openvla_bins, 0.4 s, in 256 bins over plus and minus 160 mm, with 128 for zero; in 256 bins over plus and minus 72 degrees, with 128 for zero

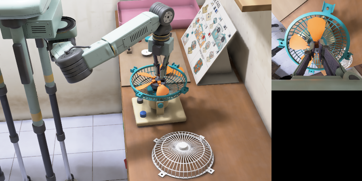R 95 -73 1613, 2 81 59, 90 24 -36, 11. Base. Camera 1084, -3 -81 -59

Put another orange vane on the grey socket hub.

128 130 129 128 128 128 0 128 128 128
